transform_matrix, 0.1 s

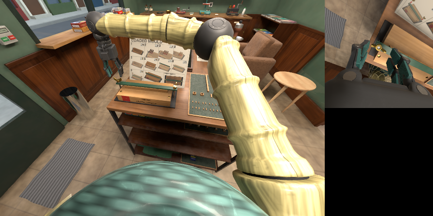R 674 364 156, 0 -1 -100, 14 -99 1, 57. Camera 128 11 493, 66 9 -74, 13 -99 0
matrix: 0.990 0.141 0.002 0.674 0.141 -0.990 -0.006 0.364 0.001 0.007 -1.000 0.156; gripper: 0.057

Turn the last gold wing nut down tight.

matrix: 0.983 -0.183 -0.001 0.674 -0.183 -0.983 -0.006 0.364 0.001 0.006 -1.000 0.154; gripper: 0.050
